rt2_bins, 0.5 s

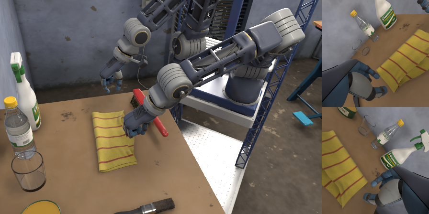R 585 -262 1005, -9 7 -99, 75 -65 -11, 12, tips 13 22 105, 13 56 106, 6 36 62, -9 33 56. L 728 -86 1003, -15 1 -99, -67 73 11, 12, tips 12 -22 105, 13 -57 105, 5 -37 62, -9 -34 56. Camera 1268 193 1615, -72 -28 -64, -43 90 9

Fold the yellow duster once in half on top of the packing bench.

0 128 127 129 129 127 128 218 128 128 128 128 128 128 128 128 128 128 128 128 129 128 130 127 127 128 216 128 128 128 128 128 128 128 128 128 128 128 128
